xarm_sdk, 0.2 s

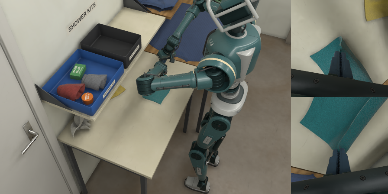R 447 -126 900, 30 6 -95, 57 79 23, 3. L 433 81 896, 33 -5 -94, 66 -70 27, 2. Base. Camera -87 1227 2255, 28 -59 -76, -91 -42 -1
right.set_servo_cartesian([446.7, -126.0, 899.8, 166.4, 12.0, 141.5])
right.set_gripper_position(26)
left.set_servo_cartesian([432.8, 81.3, 895.6, 164.2, -11.2, 46.4])
left.set_gripper_position(19)
base.move(0.0, 0.0, 0.0)

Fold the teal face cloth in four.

right.set_servo_cartesian([469.1, -125.9, 902.4, 164.1, 14.0, 141.0])
right.set_gripper_position(32)
left.set_servo_cartesian([456.5, 82.3, 898.3, 161.6, -12.9, 46.9])
left.set_gripper_position(28)
